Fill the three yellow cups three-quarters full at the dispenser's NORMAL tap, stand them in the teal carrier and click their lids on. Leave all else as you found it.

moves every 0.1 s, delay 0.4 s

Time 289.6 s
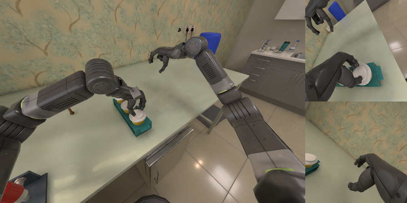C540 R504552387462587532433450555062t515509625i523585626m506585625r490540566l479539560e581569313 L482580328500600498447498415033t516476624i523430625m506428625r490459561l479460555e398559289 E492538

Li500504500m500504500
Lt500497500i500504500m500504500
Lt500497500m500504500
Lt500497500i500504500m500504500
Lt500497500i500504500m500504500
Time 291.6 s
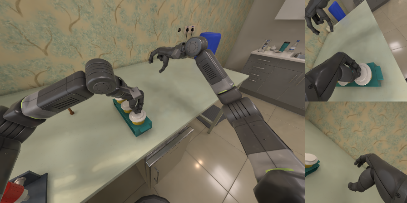C540 R504552387462587532433450555062t515509625i523585626m506585625r490540566l479539560e581569313 L482580328500600498447498415000t515460624i524449626m506449625r490460566l479461559e398559289 E492538

L497477498t500525502i503470503m501471503r500500502l500500502
L489469498500498500500t500533500i501462500m500463500
L478468497500495500500t500528499i500474499m499473498r500500502l500500502
L465471496501491500500i498486497m499485497
L458477495501490500500
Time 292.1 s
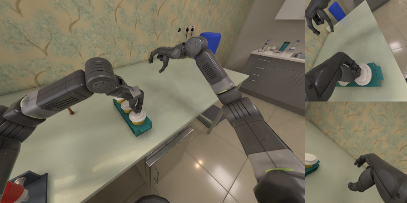C540 R504552387462587532433450555062t515509625i523585626m506585625r490540566l479539560e581569313 L482577329500600498447498415003t515463625i524445627m507445626r490460564l479461557e399557289 E492538

L456480495501490500500i499497499
L460482496501491500500m500499500
L469486497500493500500
L479490498500495500500
hold
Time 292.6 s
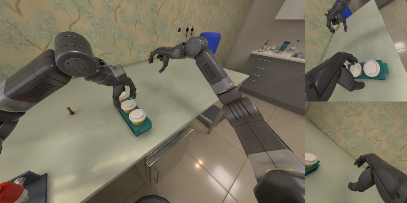C540 R504552387462587532433450555062t515509625i523585626m506585625r490540566l479539560e581569313 L468564327500600499457499410069t515495624i524412626m506411625r490460566l479461560e390551282 E492538

L498498499
hold
hold
L500499498
hold
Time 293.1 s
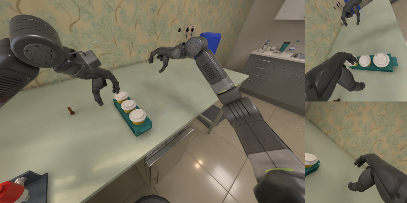C540 R504552387462587532433450555062t515509625i523585626m506585625r490540566l479539560e581569314 L457559327501600500466500406070t515496624i524411626m506411625r490460566l479461560e385550277 E492538

hold
hold
hold
hold
hold
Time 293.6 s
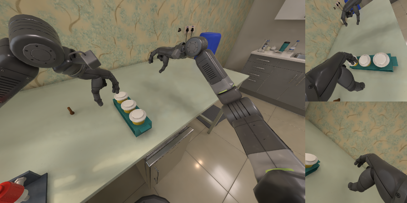C540 R504552387462587532433450555062t515509625i523585626m506585625r490540566l479539560e581569314 L457559326500600500466500406070t515496624i524411626m506411625r490460566l479461560e385550277 E492538

hold
hold
hold
hold
hold
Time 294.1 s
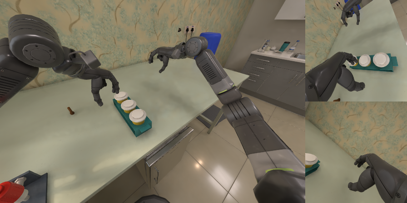C540 R504552387462587532433450555062t515509625i523585626m506585625r490540566l479539560e581569314 L457559326500600500466500406070t515496624i524411626m506411625r490460566l479461560e385550277 E492538

hold
hold
hold
hold
hold
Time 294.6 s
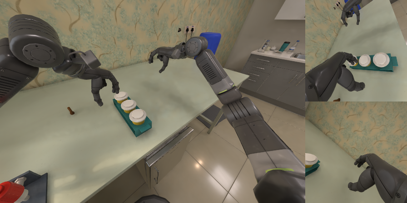C540 R504552387462587532433450555062t515509625i523585626m506585625r490540566l479539560e581569314 L457559326500600500466500406070t515496624i524411626m506411625r490460566l479461560e385550277 E492538

done
